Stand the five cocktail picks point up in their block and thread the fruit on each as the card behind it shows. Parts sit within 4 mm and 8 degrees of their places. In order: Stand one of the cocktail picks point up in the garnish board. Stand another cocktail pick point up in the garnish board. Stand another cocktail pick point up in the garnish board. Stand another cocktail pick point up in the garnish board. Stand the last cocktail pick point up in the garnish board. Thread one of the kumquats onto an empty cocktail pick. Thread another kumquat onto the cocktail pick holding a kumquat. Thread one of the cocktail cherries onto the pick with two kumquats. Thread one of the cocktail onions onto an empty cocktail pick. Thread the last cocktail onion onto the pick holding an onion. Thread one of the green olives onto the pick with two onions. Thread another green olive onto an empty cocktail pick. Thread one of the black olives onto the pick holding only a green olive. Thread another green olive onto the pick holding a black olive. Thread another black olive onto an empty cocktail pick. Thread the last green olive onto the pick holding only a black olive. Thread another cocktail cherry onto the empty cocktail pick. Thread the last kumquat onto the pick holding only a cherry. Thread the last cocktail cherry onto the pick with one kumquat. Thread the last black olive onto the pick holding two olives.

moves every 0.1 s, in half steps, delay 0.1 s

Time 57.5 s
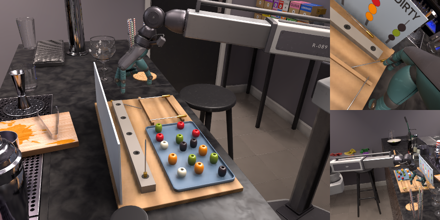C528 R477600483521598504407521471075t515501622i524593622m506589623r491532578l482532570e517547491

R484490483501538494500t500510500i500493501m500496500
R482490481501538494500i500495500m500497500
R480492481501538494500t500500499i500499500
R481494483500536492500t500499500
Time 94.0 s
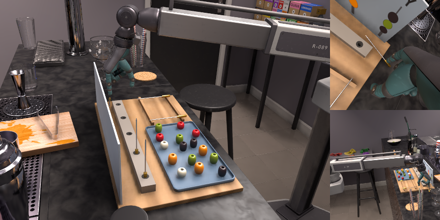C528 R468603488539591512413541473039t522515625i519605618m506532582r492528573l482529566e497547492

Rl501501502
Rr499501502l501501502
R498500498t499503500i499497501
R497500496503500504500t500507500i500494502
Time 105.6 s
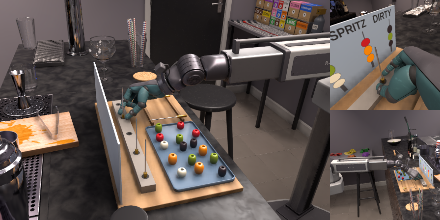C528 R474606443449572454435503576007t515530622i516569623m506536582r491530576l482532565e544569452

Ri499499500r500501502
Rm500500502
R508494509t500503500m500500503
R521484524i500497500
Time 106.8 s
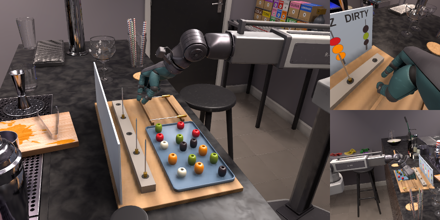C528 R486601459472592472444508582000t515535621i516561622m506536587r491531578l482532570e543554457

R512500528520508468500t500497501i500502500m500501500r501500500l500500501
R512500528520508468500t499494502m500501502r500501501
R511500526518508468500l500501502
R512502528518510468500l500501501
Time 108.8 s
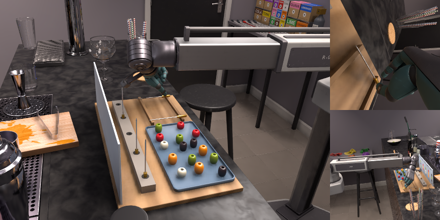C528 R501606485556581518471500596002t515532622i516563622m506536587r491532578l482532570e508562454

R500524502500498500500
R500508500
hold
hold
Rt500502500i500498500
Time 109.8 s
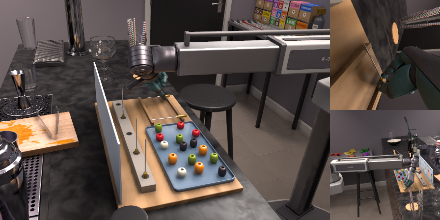C528 R501610485556581518470500595000t515538623i516558621m506537587r491532578l482532570e509566455

Rt500506497i500496499m500499499r500499498l501500499
Rt501510495i501491497m500498496r500499496l501499496
R500496498498500500500l502499496
R499478496496500509500t501505498i501495499m500498496r500499496l502499496
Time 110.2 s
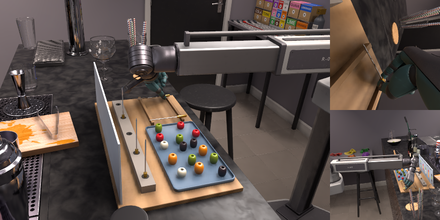C528 R501610485556581518470500595000t515539622i516557621m506536586r491531577l482532569e509566455

R497458494493500518500t500504499i500497500m500498496r500499496l501499496
R488456488491502526500m500498496r500499496
R479466484490502532500m500498496r500499496l500500497
R474478483490502534500t501506498i501495499m500499496r500499496
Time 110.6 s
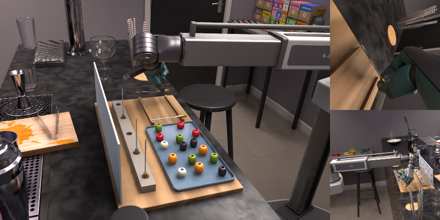C528 R500603484546587514470501595000t515538622i516557621m506534582r492530572l483531564e512557455

R472486483488502535500
R472490483488502535500
R472492483489502537500
R472492481489502537500t501508498i501495499m500500498r500500498
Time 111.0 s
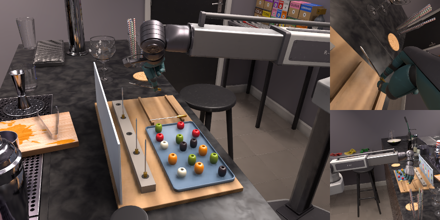C528 R493600480523597506471501596000t515538622i517557621m506533578r492529570l483531561e518551455

R474492481488502535500t501507498i500495499
R474494483488502535500t501508497i500494498m500500497r500500497l501500500
R475494485488502535500t501507498i500495499r500500497l501500499
R475496485489500537500t501508497i501494498r500500497
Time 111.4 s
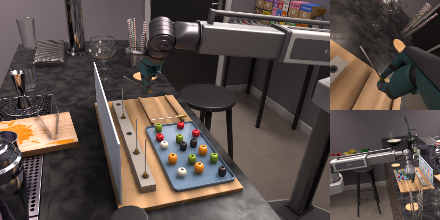C528 R486599476497600498473501596000t515539622i517557621m506533576r492529569l483531561e524549455

R476496482489500537500t501506498i501494499m501499498r500500497
R476496482488502535500t501507498i501493498
R476498482488502535500t501508497i501492498r500500497l501500500
R476500482489502537500t501510496i501490497m500500498r500500496l501500499
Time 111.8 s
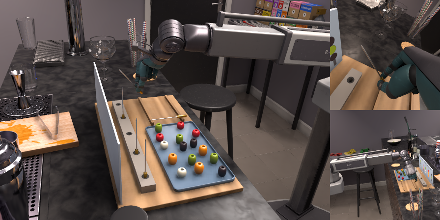C528 R480597472471595490473502596000t515539622i517557621m507533574r492529567l483531560e530551456

R477500484488502535500t502511496i502489497m500500497
R475500485488502535500t502512495i502489496m500500497l500500499
R475502485489502537500t501508497i501492498
R477506484489502537500t501510496i501491497
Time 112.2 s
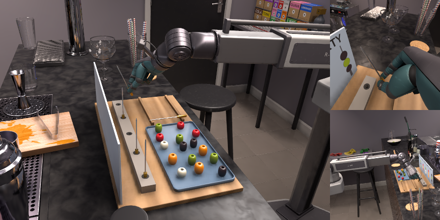C528 R474597468448583483474504596000t515539622i517557621m507533571r492529565l483531558e535556456

R477510484488502535500t502511496i502490497m500500499l501500500
R477520486488502533500t502512495i502488496
R482528489492500530500
R489520494496500519500
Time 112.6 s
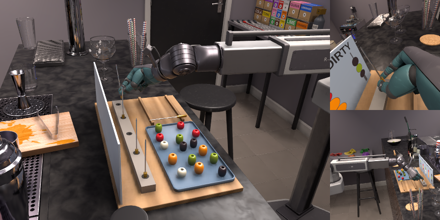C528 R468599465428566477474505596000t515539622i517557621m507533570r492529564l483531557e538566455

R495508497497500507500t502510496i501491497
Rt502506498i501494499
Rt502505498i501496499m500500503r499500500l501500502
Ri501495499m500500504r499500502l501500504
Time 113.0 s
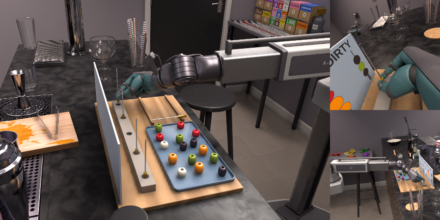C528 R467601464423559475474506596000t515539622i516558621m507533570r492529564l483531557e539571455

R498504502498500500500t501505498m500500505
R498510502496500501500r500500502l501501504
R498510500
R500506500
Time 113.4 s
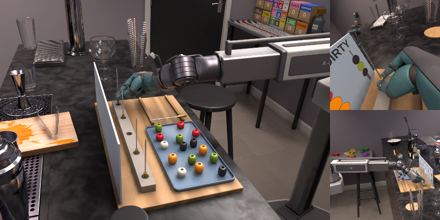C528 R467602464423558475474507596000t516538622i517557621m507533575r492529568l483531560e539571455

R500506500
R500508500
hold
hold
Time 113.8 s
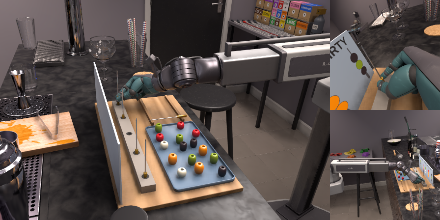C528 R467604464423558474474507596000t516538622i517557621m507533575r492529568l483531561e539573455

R498500498500500498500
hold
hold
R500506500
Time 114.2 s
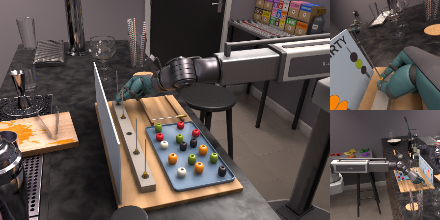C528 R467604464423558474474508596000t516538622i517557621m507533575r492529568l483531561e539573455

R500510500
R500510500
R500508500
R498506498
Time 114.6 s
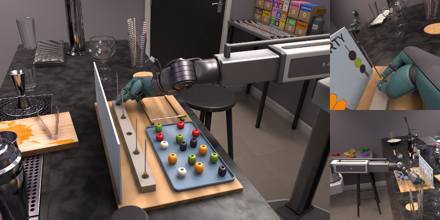C528 R467605464423558474474508596000t516538622i517557621m507533575r492529568l483531561e539574455

hold
hold
R500500500
Rt500505499i500497499
Rt500502500i500499500r499500500l500500501
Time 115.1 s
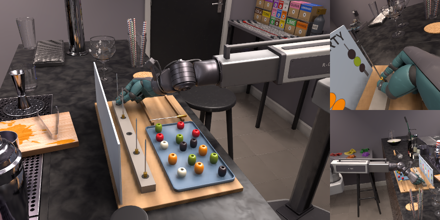C528 R467606464423558474474508596000t515538622i517557621m507533575r492529568l483531561e539574455

Rt500499500i500501500r500500501l501500500
Rr500500499l501500500
Rt500499499i500501500r500500499l501500500
Ri500501500
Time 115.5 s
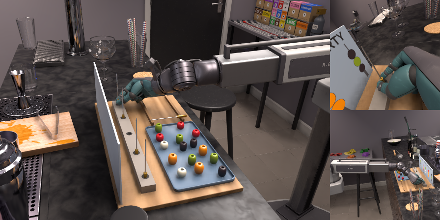C528 R467606464423558474474508596000t515537622i517558622m507533575r492529569l483531561e539574455

Rt501497500i500503501
Rt500496500i499504501m500501503r500500503l500500502
Rm499502507
Rm499503508r499502505l500499505
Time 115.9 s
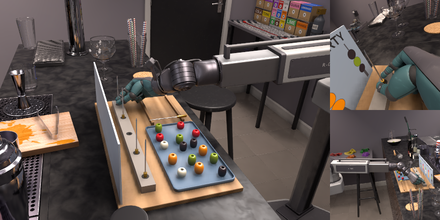C528 R467606464423558474474508596000t515534622i516561622m507533577r492529570l483531562e539574455

Rm499502507r499502505l500500505
Rm500502505l500500505
Rr500501503
Rr500500502l500501502
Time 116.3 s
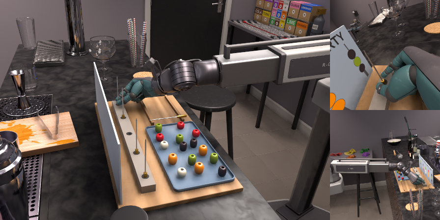C528 R467606464423558474474508596002t515533622i516562622m506536586r491531576l482530567e539574455

Rl500501502
Rm500500501
R502498502l500501502
R518484507
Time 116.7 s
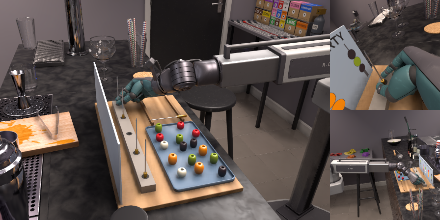C528 R467606464423558474474508596002t515533622i516562622m506536587r491531578l482531569e539574455

R535470512
R543462514l500501501
R541464512
R524480508
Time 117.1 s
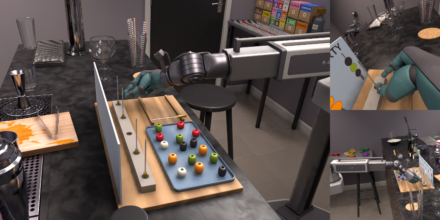C528 R474599467423558474474508596002t515533622i516562622m506536587r491531578l482532570e546570457

R506494501
hold
hold
B500501500
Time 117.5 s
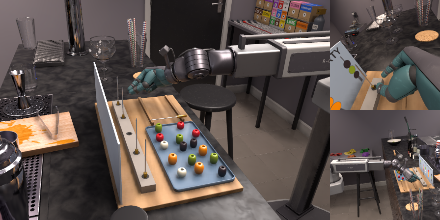C528 R476598467423558474474508596002t515533622i516562622m506536587r491531578l482532570e549568458

B502508500
B504521500
B507536500
B509547500
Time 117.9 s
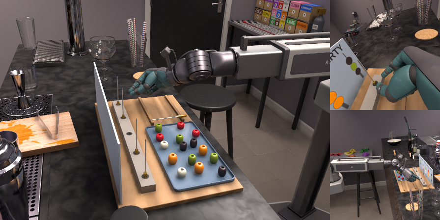C528 R478598463423558474474508596002t515533622i516562622m506536587r491531578l482532570e550568455

B511555500
B511557500
B510555500
B509547500
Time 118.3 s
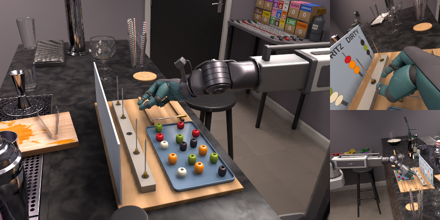C528 R488598440423558474474507596002t515533622i516562622m506536587r491531578l482532570e559568434

B507537500
B505524500
hold
hold
